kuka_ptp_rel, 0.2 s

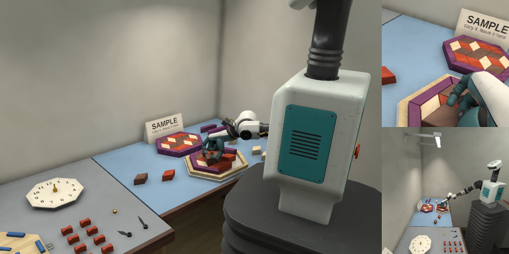R joints -19 54 110 41 -40 51, 416 -397 66, 15 39 -91, 93 -36 0, 19, tips 17 23 107, 17 69 108, 6 45 63, -10 43 56, -22 42 51. Torso joints 446. Base. Camera -102 721 730, 44 -81 -39, -87 -49 2

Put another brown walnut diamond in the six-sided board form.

PTP_REL {A1 -0.71, A2 0.53, A3 -0.21, A4 0.50, A5 1.07, A6 -0.37}
GRIP(3.7)
